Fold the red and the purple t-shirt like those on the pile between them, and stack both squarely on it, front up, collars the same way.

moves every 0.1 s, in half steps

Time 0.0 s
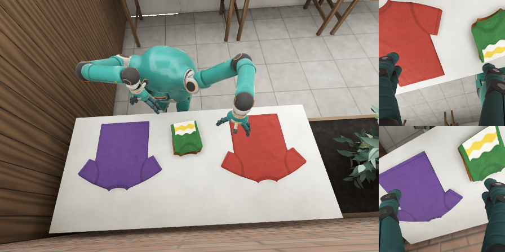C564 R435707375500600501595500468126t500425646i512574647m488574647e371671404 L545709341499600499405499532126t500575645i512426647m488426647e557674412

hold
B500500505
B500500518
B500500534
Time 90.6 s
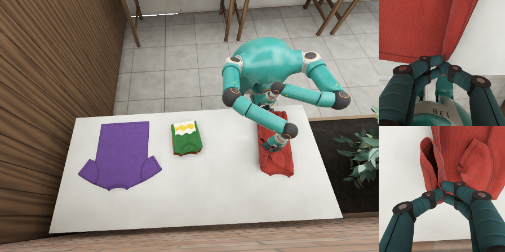C564 R600755331495600500600505491000t500495643i512507645m488508645e545695377 L610775405493600500400493496000t500505643i512494645m488494646e683710378

hold
hold
hold
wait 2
R513502499501500502500 L504500500500500504500
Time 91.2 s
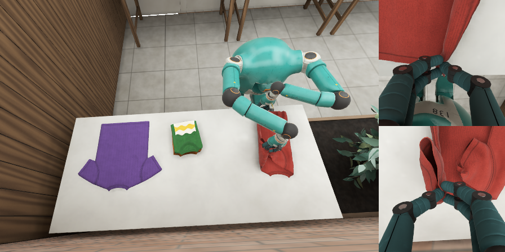C564 R600755331495600500600505491000t500495643i512507645m488508645e545695377 L610775405493600500400493496000t500505643i512494645m488494646e683710378

R527506498500500504500e537494496 L508500499500500506500
R534508499500500506500e545496495 L513500499500500506500
R534508499500500504500 L511500500499500507500
R532510498500500504500 L511502500499500507500
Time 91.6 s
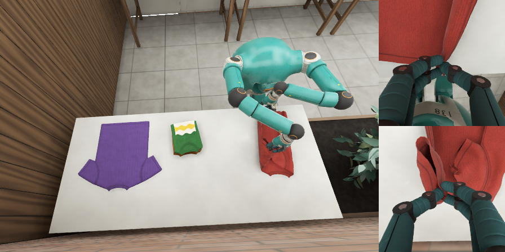C564 R605757331492600500599508491000t500495643i512507645m488508645e553695376 L611775405489599500401489496000t500505643i512494645m488494646e688711379

R529510497500500504500 L511502500500500506500
R530512499500500504500 L510502498500500506500
R532514498500500504500 L510502498500500506500
R531516496497500503500 L510502498500500506500
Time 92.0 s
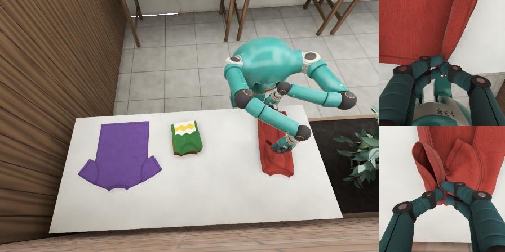C564 R612759330489599500599511491000t500495643i512507645m488508645e561697375 L613776405484599499401484496000t500505643i512494645m488494646e694713380

R529520497497498503500 L513504499499500507500
R529524497497498503500 L513506499499500507500
R530526499497500503500 L510506498500500506500
R530526499495500504500 L510508498501500508500
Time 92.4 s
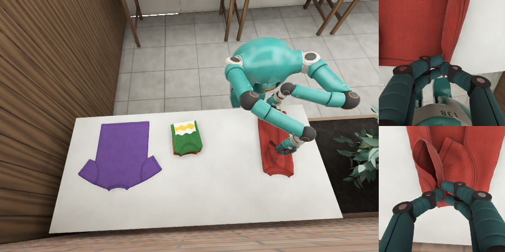C564 R619764329485599497599514492000t500495643i512507645m488508645e568701375 L616777404478598499402478496000t500505643i512494645m488494646e699715381

R527526498 L510510498499500509500
R524526497496500502500 L510510498499500507500
R523526497496500502500 L509508501500500506500
R519524499497500503500 L508508499500500504500
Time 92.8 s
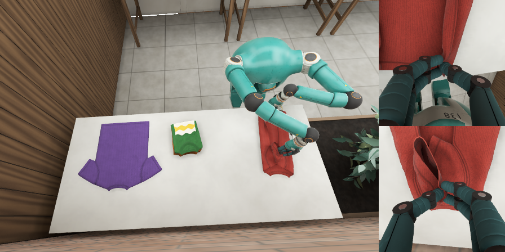C564 R625770329484598495598516492000t500495643i512507645m488508645e574704375 L618779404473596499404473496000t500505643i512494645m488494646e705718383

R517522500497500503500 L508508499500500504500
R517520500 L508506499
R516518498498500501500e519506505 L508506499499500503500
R514518498498500501500 L506508500500500504500
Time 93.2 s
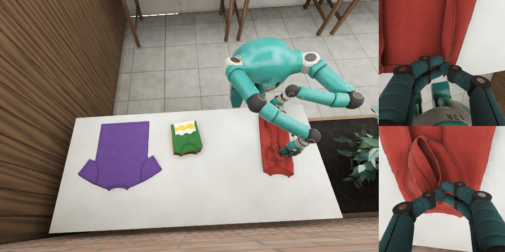C564 R628774328482598493598517491000t500495643i512507645m488508645e579707375 L619780404471596499405470496000t500505643i512494645m488494646e709719384

R514518498496500502500 L506508500
R513520499 L506508500502500504500
R511516500499500503500 L506508500
R509516501499500503500 L506508498499500503500
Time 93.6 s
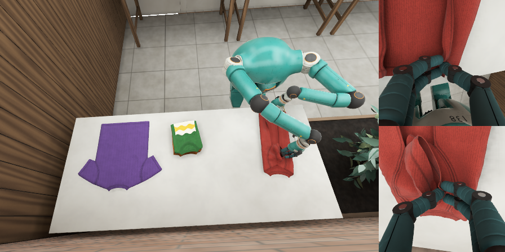C564 R631778328480598492598519491000t500495643i512507645m488508645e583709376 L621782404468595499406468496000t500505643i512494645m488494646e712721386

R506514500 L506506498499500503500
R504508498498500501500 L502504499499500503500e508514503
L500502500
hold
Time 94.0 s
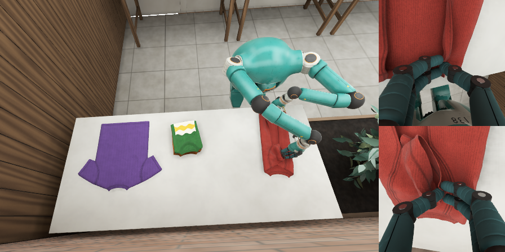C564 R632781328479597491598520491000t500495643i512507645m488508645e584711376 L622783404466594498406466496000t500505643i512494645m488494646e714724386

hold
hold
R502502499 L507500497504502494500
R503504501 L514502497507502486500
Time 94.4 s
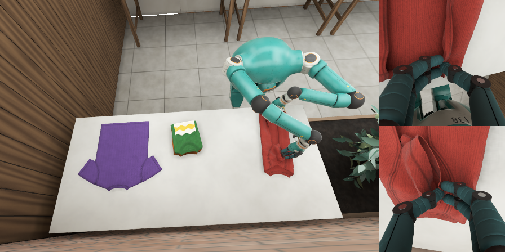C564 R632780328480597490598520491000t500495643i512507645m488508645e585711376 L622783404466594499406466496000t500505643i512494645m488494646e714723386

R503504501 L514502497507500484500
R503502501 L510500498507500484500
Rt500504499i500496499m500495499 L506500498t500495498i500504498m500505498
R502502499t500496501i500502500m500501500 L504500498t500503500i500498500m500498500
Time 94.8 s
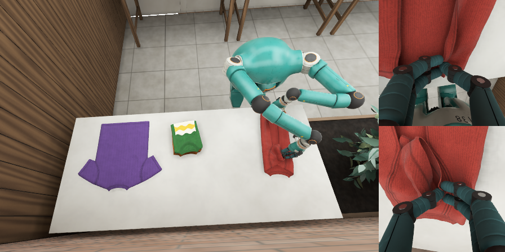C564 R632781328480597490598520491000t500495643i512507645m488508645e585711376 L625783403477597504403477495000t500505643i512494645m488494646e711721385

R502500499t500491502i500506501m500505501 L503500501501500497500t500509502i500493501m500493501
Rt500490502i500507501
Rt500491502i500508501m500507501 L500500500t500509502i500492501m500492501
hold
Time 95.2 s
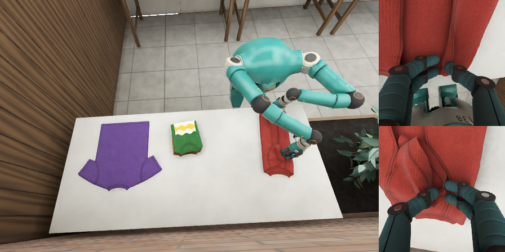C564 R633781328480597490598520491011t500486645i512513646m488513646e585712376 L625783403478598505402479495010t500514645i512487646m488487647e711721385

Rt500495500i500505500m500505500 L502498499t500506500i500494500m500494500
R502498499t500496500m500504500 Lm500497500
Rt500495500i500505500m500505500 L502498499499500498500t500505500i500495500m500495500
R503498501m500504500
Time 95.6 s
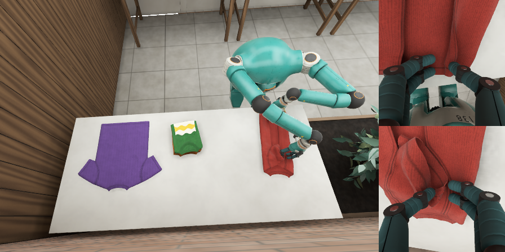C564 R633781328480597490598520491021t500480646i512519646m488519646e586712376 L625783403479598504402479495021t500520645i512481646m488482647e711720385

R504498500501500497500 L504500500500500496500i500497500m500497500
R509498501500500496500t500498500i500502500m500502500 L506498500500500494500t500502500m500498500
R511500500500500496500 L511498500500500494500
R514500498500500496500 L513500499501500493500i500499500m500498500
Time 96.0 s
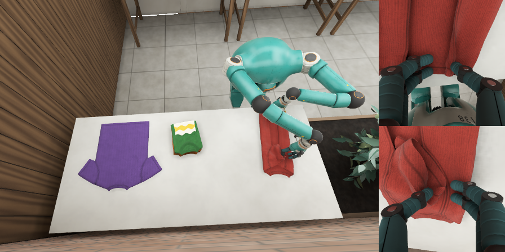C564 R634780328482598491598518491027t500477646i512521646m488521646e586712376 L627783403482598504402482495027t500523646i512479646m488479647e710719385

R517498500500500496500i500501500m500501500 L516500498501502493500t500501500m500499500
R517498500500500496500t500499500m500501500 L516498498500502494500i500499500m500499500
R513496499500500496500 L514498498500500494500i500499500
R508496499500500496500 L510496498500500494500
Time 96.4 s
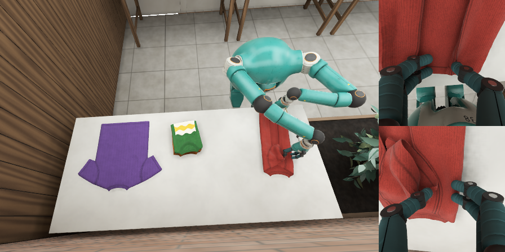C564 R638780328485599491599514491029t500476646i512522646m488522647e588713377 L630782403487599505401488496029t500524646i512478646m488477647e711718385

R504490498500500494500 L507490497501500491500
R500484500499498492500 L506482498501500491500
R499474498501498491500 L505472496501500491500
R499466498501500491500e481476497 L505464496501500491500
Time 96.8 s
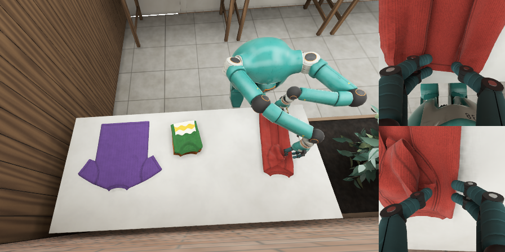C564 R639776328491599491599508492029t500476646i512523646m488523647e585710376 L632778402494600505400494496029t500524646i512477646m488477647e709714385

R499458498501500491500 L504456494500500489500
R498458501501500491500 L500454496501500491500
R498476501 L499470498
R500490500499500498500 L501490497499500498500
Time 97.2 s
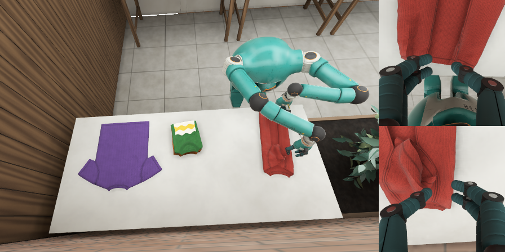C564 R639769328497600491600503492030t500476646i512523646m488523647e581706376 L633770401499600505400500496029t500524646i512477646m488477647e707708385

L502500499
hold
hold
B497505500
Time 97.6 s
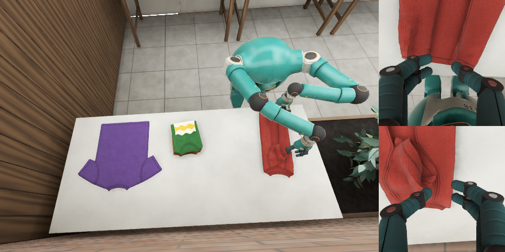C564 R639768328497600491600502492030t500476646i512523646m488523647e581706376 L633770401500600505400500496029t500524646i512477646m488477647e707708385

B493513500
B489519500
R505500502 B489520500
B492515500
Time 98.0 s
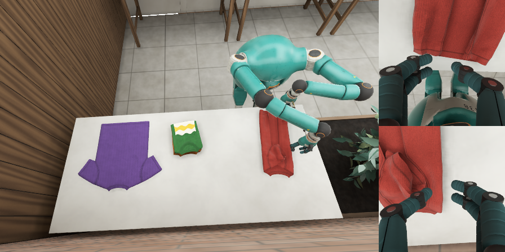C564 R647768333497600491600503492030t500476646i512523646m488523647e587706380 L641770406500600505400500496029t500524646i512477646m488477647e713708389

hold
hold
hold
hold
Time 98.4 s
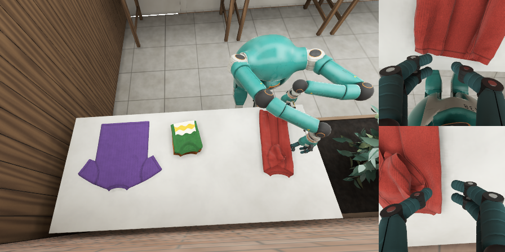C564 R646769332497600491600503492030t500476646i512523646m488523647e589706381 L641770406500600505400500496029t500524646i512477646m488477647e715708390

hold
hold
hold
R481498512502490499500i500501500m500501500 L507500497500490500500t500501500m500499500
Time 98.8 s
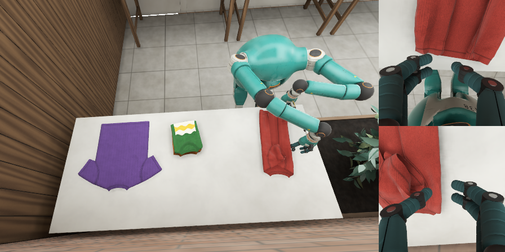C564 R646769333497600491600503493030t500476646i512523646m488523647e589706381 L641770406500600505400500495029t500524646i512477646m488477647e715708390

R465496525503478501500t500499500 L515498494500478500500i500499500
R457494532503474501500 L516498491499474498500
R458496534502474499500i500501500m500501500 L514498492497474499500t500501500i500499500
R460496534504474498500 L515498494497474499500
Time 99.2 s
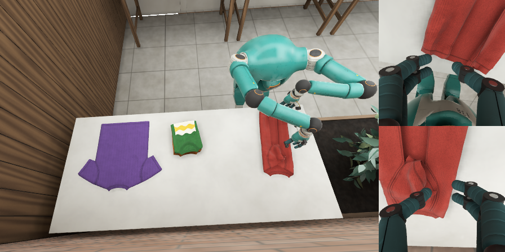C564 R637768340498600492599502512031t500475646i512524647m488524647e575702379 L644769404499600504403500476031t500525646i512476647m488476647e719707392

R462498533504474500500t500499500i500501500 L516498496500474500500i500499500m500499500
R464498534504474500500e453488502 L515500494500474500500
R465498536504474500500i500501500m500501500e454488504 L515500494499474498500t500501500i500499500
R465498536503474501500e458490504 L513498495499474498500
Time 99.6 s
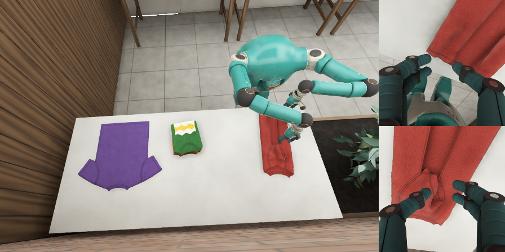C564 R629767348500600495595502531033t500474646i512525647m488524647e563700379 L648769403500600503410501457033t500526646i512475647m488476647e722707394

R467500535503474501500t500499500 L511498495497476499500m500499500
R471500535504474500500 L509500496498476501500
R475498538504476500500i500501500m500501500 L509500496500474500500t500501500i500499500
R477500539505476502500 L507502497499474498500e504490505
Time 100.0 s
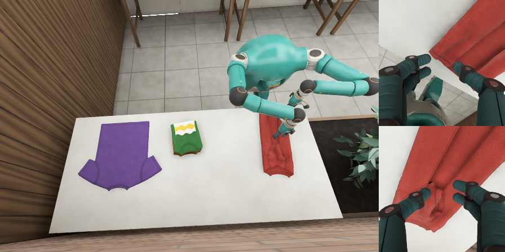C564 R623767357500600497587501549035t500474646i512525647m488525647e554699380 L650769402499600502420500440034t500526646i512475647m488475647e725706396

R479500539503474503500t500499500 L506500500499474498500m500499500
R483500539503474501500 L504500498497474499500
R486502540504474500500 L502500499498474501500
R491500541503474501500 L500500500500476500500
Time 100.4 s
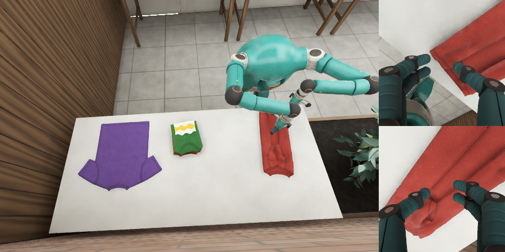C564 R619767366500600500576500565036t500473646i512526647m488526647e549698382 L651769402500600500433500426035t500527646i512474647m488474647e725705396

R491500542500476500500e488490507 L500500500500478500500
R492502544498476501500 L500502500498480501500
R492504544498474501500 L501502502498480501500
R494504543498474501500 L501504502498478501500
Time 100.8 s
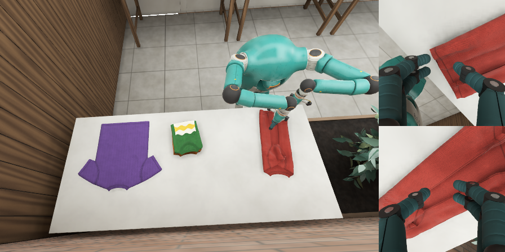C564 R618768375500600498562502579036t500473646i512526647m488526647e546697383 L651769402500600499445499416035t500527646i512474647m488474647e725704397

R494506543498474501500 L501506502500478500500
R495506545500474500500 L501506502500478500500
R495508547501474502500 L499504503498478501500e498492501
R494510548499474503500 L499506503498478501500
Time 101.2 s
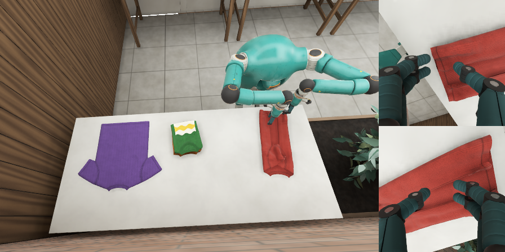C564 R616769386499600497545503589036t500473646i512526647m488526647e544697383 L651771403500600497461497408035t500527646i512474647m488474647e725704397

R494510548498474501500e501496502 L501506502498478501500
R495510547498476501500e503494501 L500508504498480501500
R496510549498476501500e506496500 L500508504498480501500
R497510551498474501500e508496499 L500508504500478500500
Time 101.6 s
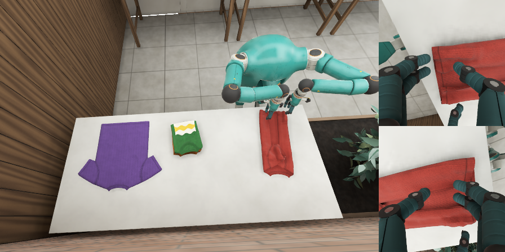C564 R615771395500600496529504595036t500473646i512526647m488526647e545696383 L651772403500600496474496404035t500527646i512474647m488474647e724704396

R497510551498474501500 L500508504501478502500
R497512551500474500500 L500508506499478503500
R500512548500476500500 L500508506498480501500
R499508530500486500500 L499504503500488500500
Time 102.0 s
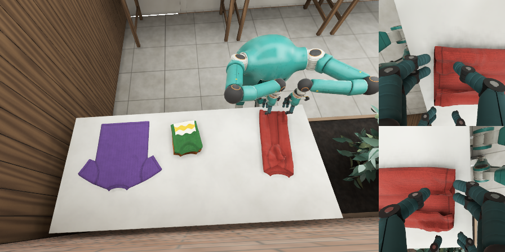C564 R614774407501600495509505599036t500473646i512526647m488526647e548696383 L651774404500600495491495401035t500527646i512474647m488474647e724704396

hold
L500500500
hold
R502502499 L500502500
R503512503 L496512502
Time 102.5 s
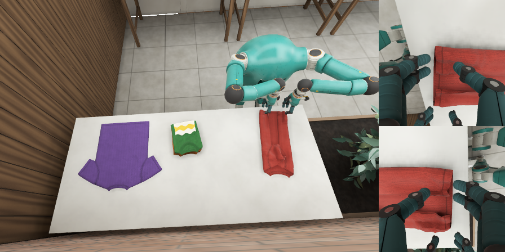C564 R615774407501600495509505599036t500473646i512526647m488526647e548697382 L650774404500600495492495400035t500527646i512474647m488474647e724704396

R506524509 L494524502
R506528509 L494528502
R505526507 L495526504
R505522507 L495522504
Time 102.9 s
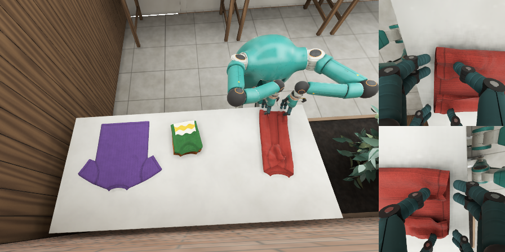C564 R616780409501600495508505600036t500473646i512526647m488526647e552700381 L649780405500600495492495400035t500527646i512474647m488474647e722708393

R502520506 L496518502
R501518502 L500516500
R500514500 L500514500
R500512500 L500514500
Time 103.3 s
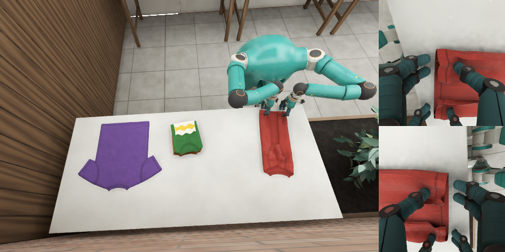C564 R616784409500600495509505600036t500473646i512526647m488526647e553703379 L649784405500600495492495400035t500527646i512474647m488474647e721711393

R500512500 L500512500
R500510500 L500510500
R500506500 L500506500
R500504500 L500504500
hold
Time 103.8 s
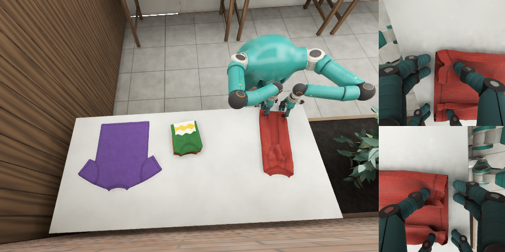C564 R616785410501600495509505600036t500473646i512525646m488525646e554704379 L649785405500600495492495400035t500527646i512475646m488474647e721712392

Li500499500
Ri500501500m500501500
Rt500501499m500499500 Lm500501499
R501502497t500505499i500498500m500497500 L499504498t500496499i500503500m500504499
R500502496t500509498i500495499m500494499 L498504496t500491498i500506499m500507499
R500502494t500512497i500492498m500491498 L500502494t500488496i500509498m500509498
R500502494 L500502496t500491498
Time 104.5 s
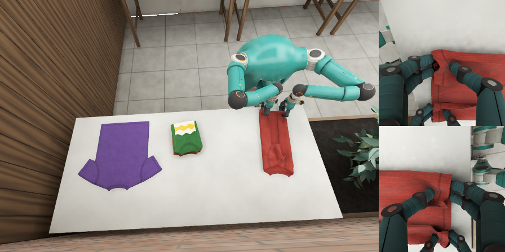C564 R616786409501600495509505600020t500482643i512520645m488519645e553704379 L649785404500600495492495400020t500518643i512481645m488482645e721712392

R500500494t500509497i500492498m500492498 L500502496t500490497i500508498m500508498
Rt500507498i500493499m500493498 L500500496i500506499
R498500496t500506499i500494500m500494499 L500500496t500493498i500506499m500506499e496492502
R498500494t500504499i500495499m500495499 L500500494t500495499i500505499m500505499
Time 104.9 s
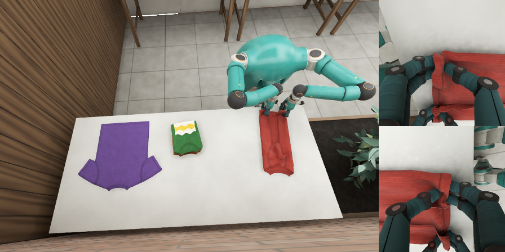C564 R616785408501600495509505600006t500489642i512513644m488512644e553704379 L649785404500600495492495400006t500511641i512487644m488487644e721712392

R500500494t500504499i500495499 L500500494t500495499m500505499
R500502496t500504499i500495499m500496499 L500502496i500504499
R500502496t500504499 L498502496t500496500i500504500m500504500
R500502494t500504500i500496500m500496500 L498500494m500504500
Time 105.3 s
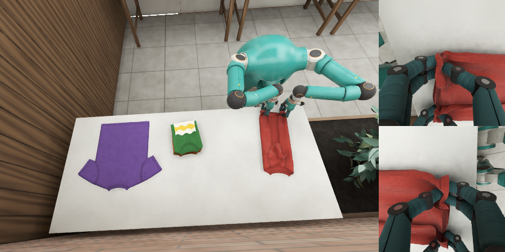C564 R616785407501600495508505600001t500492641i512510644m488510643e552704379 L649785403500600495492495400001t500508642i512490644m488490644e721711392

R498500494 L500500494t500496499i500504499m500505499
R498500494t500504499i500495499m500496499 L500502494t500495499i500505499m500506499
R500502494t500505498i500494498m500495499 L500502496t500495498i500505499m500506498
Rt500505498e501492502 L500502496t500495498i500505499
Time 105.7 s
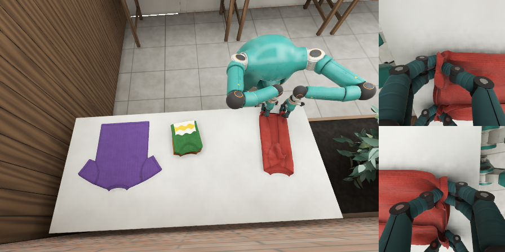C564 R616785406501600495508505600000t500493642i512509644m488509644e551705379 L649785402500600495492495400000t500507642i512491645m488490645e721711392

R500502496 L500502496t500494498i500506499m500507498
Rt500505498m500495498 Li500506498
R499500498
Lt500493497m500508497
Li500506498
R500502500
hold
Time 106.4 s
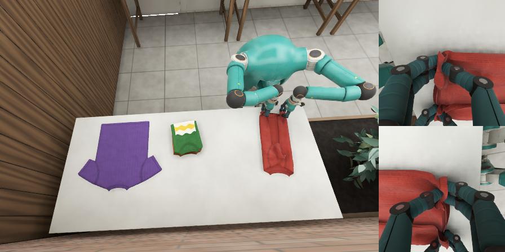C564 R616785405501600495509505600000t500493642i512509644m488509644e551703380 L649785401500600495492495400000t500507643i512492645m488491645e721712392

hold
R500494496 L500496496
R499486492 L500488489
R499480487501500502500t500505498 L498480486
R498478486503500501500i500495499m500495499 L498476486502500499500
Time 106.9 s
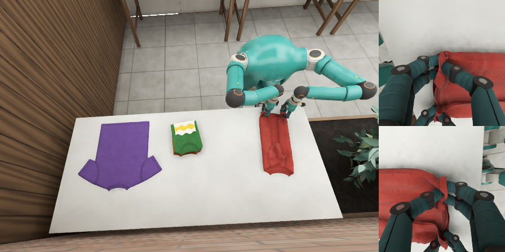C564 R615783404501600495509505600000t500494642i512508644m488508644e550702380 L649784400500600495492495400000t500507643i512492645m488492645e722710393

R498474484 L500474485
R498472484502500499500t500505498 L500474483502500499500
R500472483503500501500t500506498i500494498m500494498 L498472484503500501500
R499472481503500501500 L497470482503500501500
